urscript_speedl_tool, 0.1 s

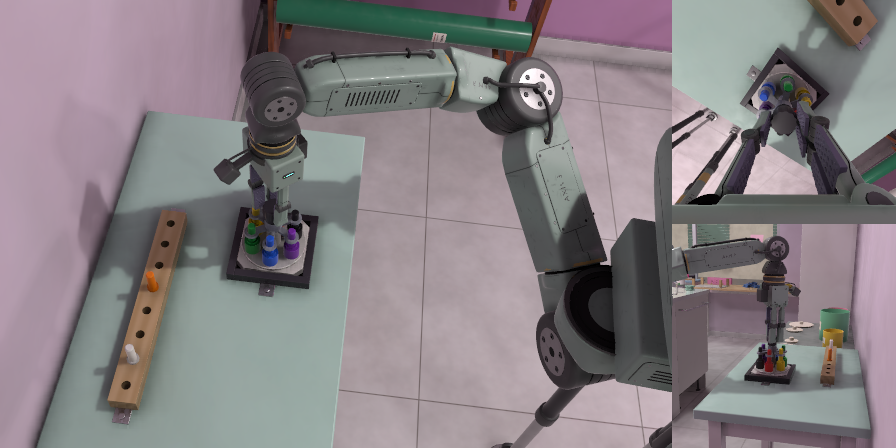R -33 929 672, 0 100 0, -54 0 84, 32. Base. Camera 1054, 5 82 57, 100 -7 0

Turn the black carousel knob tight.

speedl(in_tool([0.003, -0.006, 0.000, 0.00, 0.00, 0.00]), a=5)
rq_move(205)
set_base([0.000, 0.000, 0.00])
